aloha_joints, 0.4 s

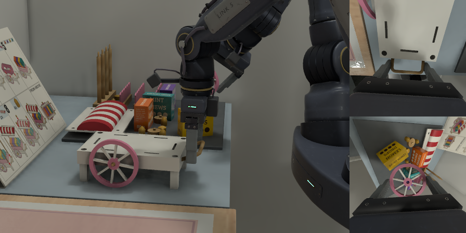R joints -27 6 0 137 -77 61 -7, 373 -248 160, 51 -49 -71, 83 5 56, 98. L joints -23 38 5 103 -27 52 33, 424 38 64, 0 0 -100, -23 -97 0, 87. Torso joints 451. Base. Camera 546 1111 444, -7 -96 -28, -100 7 2
[-0.398, 0.665, 0.094, 1.794, -0.475, 0.907, 0.582, 0.79, -0.464, 0.097, 0.001, 2.394, -1.351, 1.069, -0.122, 0.89, 0.451, 0.000, 0.000, 0.000]

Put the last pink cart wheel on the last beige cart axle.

[-0.267, 0.641, 0.152, 1.788, -0.524, 0.929, 0.223, 0.70, -0.610, 0.253, 0.108, 2.379, -1.387, 1.239, -0.075, 0.81, 0.451, 0.000, 0.000, 0.000]
